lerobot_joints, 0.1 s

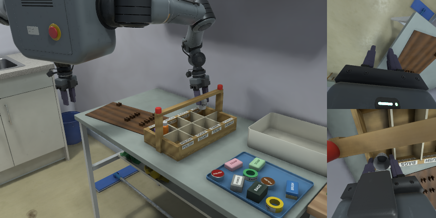R joints 83 15 -124 56 -67 9 -116, 569 -249 123, -6 -20 -98, -95 33 0, 45. L joints 78 72 -121 134 -60 -31 54, 234 310 147, -1 0 -100, 100 -2 -1, 34. Torso joints 562. Base. Camera -674 -751 666, 79 46 -40, 49 -87 -3
{"right_j1.pos": 83.4, "right_j2.pos": 15.0, "right_j3.pos": -124.4, "right_j4.pos": 55.7, "right_j5.pos": -66.6, "right_j6.pos": 8.5, "right_j7.pos": -116.1, "right_grip.pos": 48, "left_j1.pos": 77.9, "left_j2.pos": 71.8, "left_j3.pos": -120.6, "left_j4.pos": 134.1, "left_j5.pos": -59.7, "left_j6.pos": -30.6, "left_j7.pos": 53.9, "left_grip.pos": 37, "t1.pos": 562.1, "forward.pos": 0.0, "left.pos": 0.0, "turn_left.pos": 0.0}

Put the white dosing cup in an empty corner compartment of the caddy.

{"right_j1.pos": 83.4, "right_j2.pos": 15.1, "right_j3.pos": -124.3, "right_j4.pos": 55.8, "right_j5.pos": -66.7, "right_j6.pos": 8.5, "right_j7.pos": -116.1, "right_grip.pos": 46, "left_j1.pos": 77.9, "left_j2.pos": 71.8, "left_j3.pos": -120.6, "left_j4.pos": 134.1, "left_j5.pos": -59.7, "left_j6.pos": -30.6, "left_j7.pos": 53.9, "left_grip.pos": 37, "t1.pos": 562.1, "forward.pos": -0.1, "left.pos": 0.1, "turn_left.pos": 0.0}
